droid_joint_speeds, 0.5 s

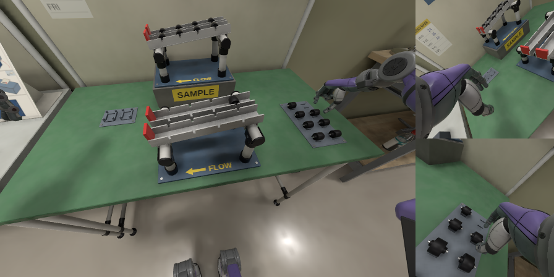R joints 66 80 -38 76 88 -52 -10, 517 -552 918, 0 0 -100, 100 -1 0, 27, tips 15 17 124, 15 76 126, 6 43 74, -10 40 66. L joints 152 93 -96 125 94 -77 18, 409 330 1097, 0 0 -100, -96 29 0, 46, tips 15 -16 124, 24 -77 125, 7 -77 126, -10 -40 66. Torso joints 406. Base. Head -11 52. Camera 168 -15 1278, 60 -12 -79, -20 -98 0

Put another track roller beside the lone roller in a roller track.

[-0.10, -0.05, -0.03, -0.04, -0.01, 0.14, -0.01, 0.87, 0.000, 0.011, 0.000, 0.000, -0.021, -0.001, 0.000, 0.000, 0.000, 0.000, 0.000, 0.000, 0.00, 0.00, 0.00, 0.00, 0.00, 0.00, 0.00, 0.52, 0.000, 0.000, 0.000, 0.000, 0.000, 0.000, 0.000, 0.000, 0.000, 0.000, 0.000, 0.000, 0.000, 0.000, 0.000, 0.000, 0.00, 0.00]
